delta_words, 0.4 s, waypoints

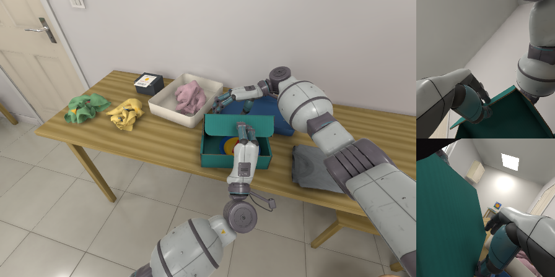R 81 537 655, -49 86 -12, -86 -50 -11, 90, tips 21 3 153, 30 113 155, 6 113 154. L 116 451 466, 3 9 100, -1 100 -9, 10, tips 22 -42 154, 31 -72 156, 6 -74 154. Base. Head -5 46. Camera 1436, 0 72 70, 100 0 0

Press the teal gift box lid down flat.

R right 6 up 3 near 9 tipaway 3 ccw 11 tipleft 5 close 1t509501500i500500499m500500500 L left 1 down 38 near 9 tipnear 15 open 2t500501498i500494498m500497499 B500500500 E501500
